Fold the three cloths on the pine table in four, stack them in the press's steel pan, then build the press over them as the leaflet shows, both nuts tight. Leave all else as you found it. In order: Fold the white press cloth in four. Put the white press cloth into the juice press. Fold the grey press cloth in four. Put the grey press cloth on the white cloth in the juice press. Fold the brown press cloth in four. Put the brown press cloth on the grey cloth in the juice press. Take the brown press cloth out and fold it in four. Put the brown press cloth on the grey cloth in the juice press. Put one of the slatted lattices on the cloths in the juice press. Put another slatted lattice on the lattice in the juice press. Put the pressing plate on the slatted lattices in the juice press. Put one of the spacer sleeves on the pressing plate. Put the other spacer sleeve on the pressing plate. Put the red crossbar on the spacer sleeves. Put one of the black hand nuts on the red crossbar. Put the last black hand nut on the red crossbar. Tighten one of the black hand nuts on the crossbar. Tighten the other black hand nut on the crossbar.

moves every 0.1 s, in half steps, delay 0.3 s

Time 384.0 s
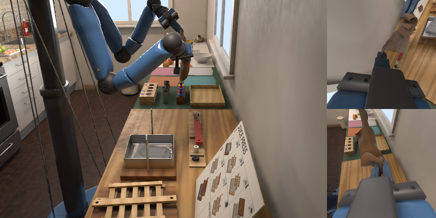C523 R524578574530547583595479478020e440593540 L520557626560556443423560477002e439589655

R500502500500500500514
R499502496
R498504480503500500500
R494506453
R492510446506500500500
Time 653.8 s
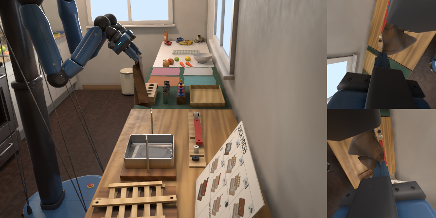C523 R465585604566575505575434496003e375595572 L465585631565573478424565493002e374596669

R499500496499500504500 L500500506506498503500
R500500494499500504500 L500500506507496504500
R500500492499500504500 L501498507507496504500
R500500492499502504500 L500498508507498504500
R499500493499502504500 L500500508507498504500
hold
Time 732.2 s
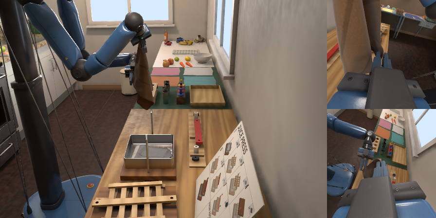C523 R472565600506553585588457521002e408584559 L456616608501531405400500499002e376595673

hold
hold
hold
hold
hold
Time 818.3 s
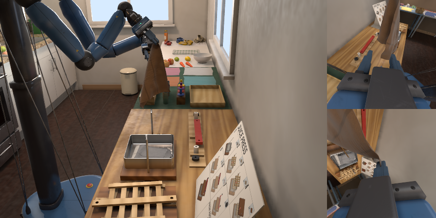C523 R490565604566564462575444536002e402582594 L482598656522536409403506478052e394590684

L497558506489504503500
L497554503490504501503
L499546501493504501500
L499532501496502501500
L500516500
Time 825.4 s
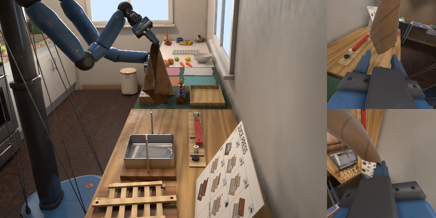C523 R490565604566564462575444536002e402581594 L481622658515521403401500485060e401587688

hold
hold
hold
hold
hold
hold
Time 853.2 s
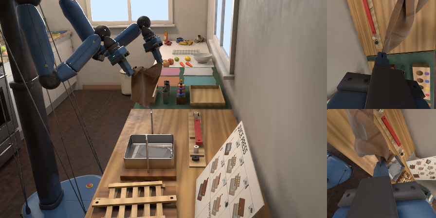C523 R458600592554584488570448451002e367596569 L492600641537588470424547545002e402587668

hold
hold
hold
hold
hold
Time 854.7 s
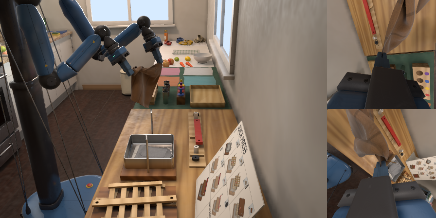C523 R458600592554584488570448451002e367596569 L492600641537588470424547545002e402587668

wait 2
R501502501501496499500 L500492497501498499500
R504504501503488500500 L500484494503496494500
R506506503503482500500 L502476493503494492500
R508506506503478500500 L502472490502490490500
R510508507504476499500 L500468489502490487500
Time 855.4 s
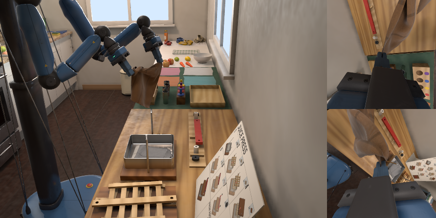C523 R458601592554584490571448453002e367596569 L492598641538588471424548544002e402587668

R513508507504474499500 L499466487502490487500
R511510509504472499500 L497464489503490489500
R513510510504472499500 L499464487503490489500
R513510510504472499500 L499464487502488487500
R513510510503474497500 L497462486502488487500
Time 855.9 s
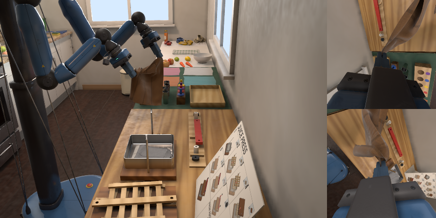C523 R461603594555583505580449469002e365596567 L492590638549584476426555538002e400588666

R515510510500474494500 L496462484500488489500
R515508510499474490500 L495462486499486490500
R517508512497474489500 L493462484496484490500
R515510513497474489500 L492462483496484490500
R515510513499478490500 L493464484497486491500
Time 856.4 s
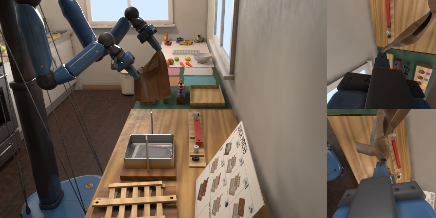C523 R465606597554581523584446491002e365596567 L491579634561577485428563530002e400588661

R514508512499480493500 L495468486497488494500
R511504509499484493500 L495474489497490494500
R508502506500490494500 L496482493499492496500
R503502503500494497500 L497490497
hold
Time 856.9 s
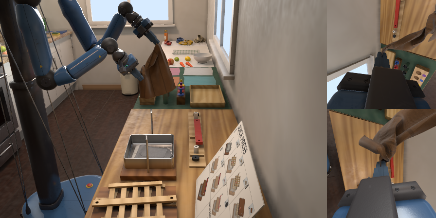C523 R469609600555577532579440508002e365596567 L490570630568573490430568519002e400587658

R499500501
L500500500
hold
hold
hold
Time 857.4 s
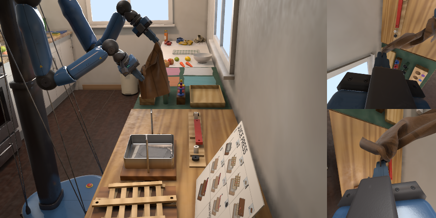C523 R470609601556576534578438511002e365596567 L489569629569572492430569517002e401586656

hold
hold
hold
hold
hold
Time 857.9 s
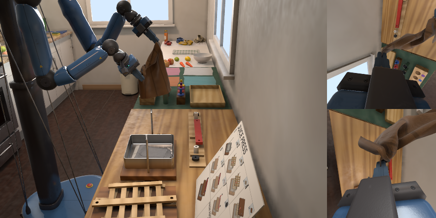C523 R470609601556576534578438511002e365596567 L489569629569572492430569517002e401586656

hold
hold
hold
hold
hold
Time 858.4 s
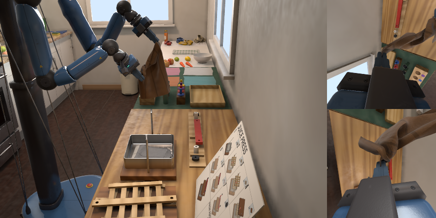C523 R470609601556576534578438511002e365596567 L489569629569572492430569517002e401586656

hold
R499498499499500501512
R499496499499500501534
R496494496500500500500 L500498500499498499500
R492494491504502499529 L500498500497496500500
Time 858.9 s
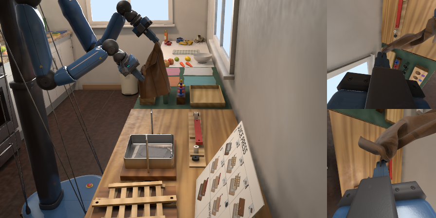C523 R470609601555576534578438511002e365596567 L489569629569572492430569517002e401586656

R478494480511510497500 L497498500493492501500
R464492468520520495500 L497496500486486503500
R454492464524522493500 L499494499483484503500
R451494464524522493500 L499494499482482501500
R462496475523522495500 L499496501482480501500
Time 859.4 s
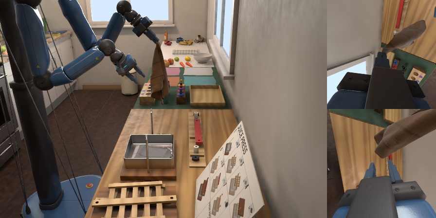C523 R466608597558573535578437503038e361596566 L489569629569572492429569511002e401586656

R475500491520520498500 L500496500479478501500
R482506498520518498500 L501496499476478504500
R484508498520518498500 L503498497476478504500
R484510498520518498500 L503498497474478502500
R486512500520518498500 L501496496474478502500
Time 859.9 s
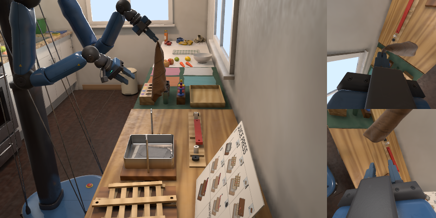C523 R456607591569562537572437471038e338593564 L489567629569572491428567481002e401586656

R487514498520518498500 L500496494477476502500
R487514498520516498500 L500498494477476502500
R490516498520516498500 L501498496474478502500
R493516498520518498500 L504498496474478502500
R494514500520518498500 L504498496474478502500
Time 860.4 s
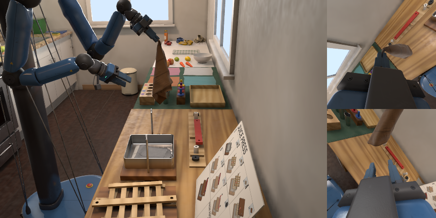C523 R452610591576554536564442450038e330590563 L490567628570571490434559454002e402585655

R494512500520518498500 L501498496476478504500
R497510500521514496500 L500498497476476504500
R496512501523510498500 L500496494476476504500
R497510503526508498500 L501498496476478504500
R497508506526508498500 L501498496476478504500
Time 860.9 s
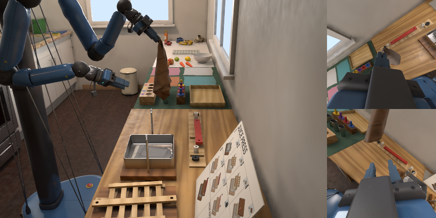C523 R451614590584544532552454428038e322587561 L490566626570570488447541426002e402585655

R497510506524508499500 L501498499474478502500
R496510507524508496500 L501498496474478502500
R497508508524508496500 L501498496476478504500
R498508510526508498500 L501498496476478504500
R498508510526508498500 L501498496476478504500
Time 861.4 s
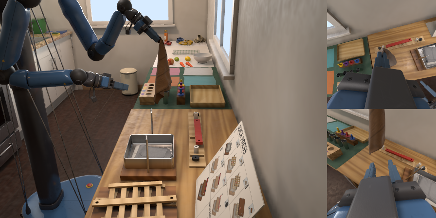C523 R450617592587534535545472415038e320586560 L491566625571570487464519409002e402585655

R498508510524508499500 L501498496476478504500
R500506508521508499500 L500498497477480502500
R501504510520506498500 L500498497480482502500
R500504508514504497500 L501498499484486501500
R500504506510504499500 L501500499490490501500
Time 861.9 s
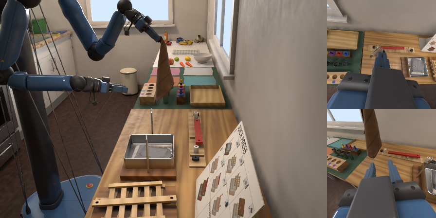C523 R449619594590525535538492408038e321586557 L491565624571569486484496401002e402585655

L500500500493496501500
R500500500
L499498501500500500500
hold
hold
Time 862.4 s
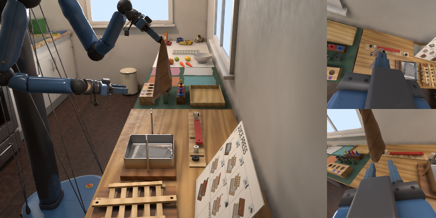C523 R450620595592521534535500406038e322586555 L492565624571569485492487401002e402585655

hold
hold
hold
L500500500
hold
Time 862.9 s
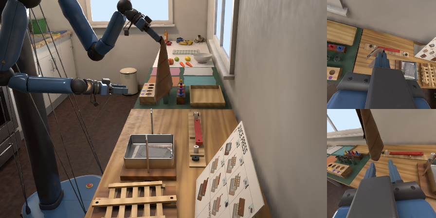C523 R450620595592521534535500406038e322586555 L491565624571569485492487401002e402585655

hold
hold
hold
hold
hold
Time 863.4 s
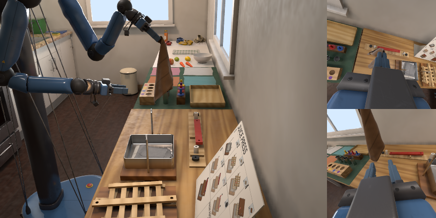C523 R450620595592521534535500406038e322586555 L492565624571569485492488401002e402585655

hold
hold
hold
hold
hold
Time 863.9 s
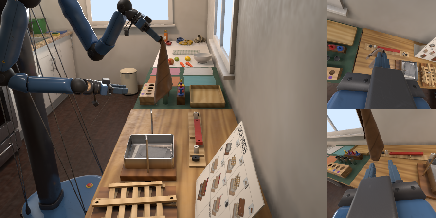C523 R450620595592521534535500406038e322586555 L492565624571569485492488401002e402585655

hold
hold
hold
hold
hold
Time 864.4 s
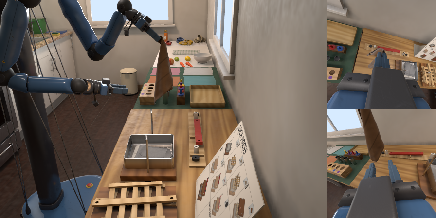C523 R450620595592521534535500406038e322586555 L492565624571569485492488401002e402585655

hold
hold
hold
hold
hold
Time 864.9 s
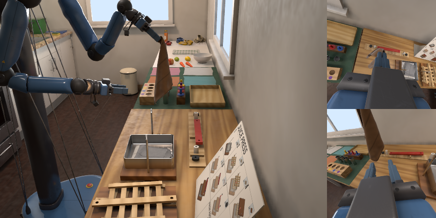C523 R450620595592521534535500406038e322586555 L492565624571569485492488401002e402585655

hold
hold
hold
hold
hold
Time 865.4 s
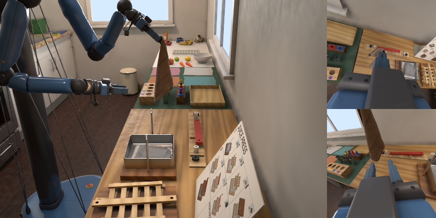C523 R450620595592521534535500406038e322586555 L492565624571569485492488401002e402585655

hold
hold
hold
hold
hold
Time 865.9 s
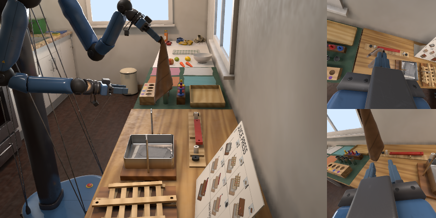C523 R450620595592521534535500406038e322586555 L492565624571569485492488401002e402585655

hold
hold
hold
hold
hold
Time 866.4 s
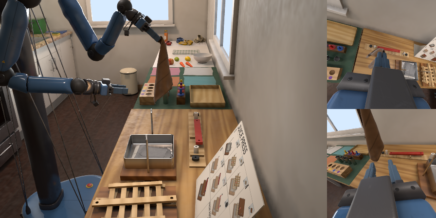C523 R450620595592521534535500406038e322586555 L492565624571569485492488401002e402585655

hold
hold
R500500503 L499498496500494500500
R503500506 L499498493500488500500
R504502510 L499498490501484499500
R505502511500500503500 L499496487500480497500
